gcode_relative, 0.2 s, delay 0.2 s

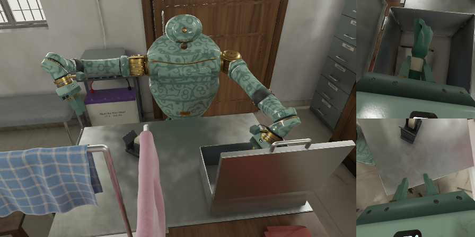R 470 -450 199, 24 35 -91, 97 1 26, 40. L 743 194 114, 22 -55 -80, -97 -8 -21, 25. Base. Camera 1332 -43 769, -81 0 -59, 2 100 -3

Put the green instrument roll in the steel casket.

T2 G91 G1 X-0.5 Y-0.2 Z-1.8 A0.0 B0.0 C0.0 S19.4
